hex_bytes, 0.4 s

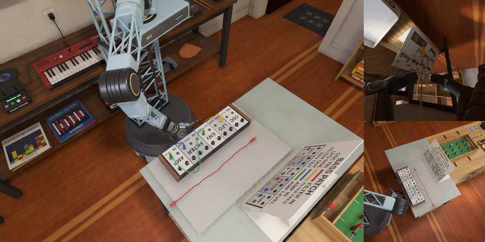R 31 1194 690, 71 70 -1, 2 -1 100, 26, tips 0 -26 158, 30 124 157, 0 24 160, -30 125 157. Base. Camera 1787, -5 82 57, 100 6 0

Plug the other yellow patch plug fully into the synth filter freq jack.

A7F7FF9D5800800800D34800800800800800800800800800800800800800800800
